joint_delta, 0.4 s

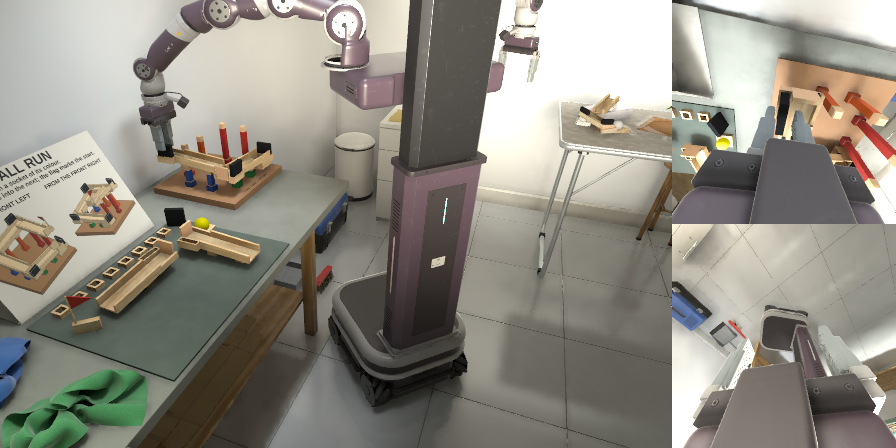R joints 83 12 19 134 -1 15 -14, 88 -433 307, 0 0 -100, -93 -36 0, 94. L joints 65 70 16 44 0 50 -20, 292 676 168, 0 -1 -100, 71 -71 0, 26. Torso joints 807. Base. Camera -1123 712 690, 79 -33 -52, -39 -92 0

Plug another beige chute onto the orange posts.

R500499500500500500500500 L545359572627496437458500 B500500500
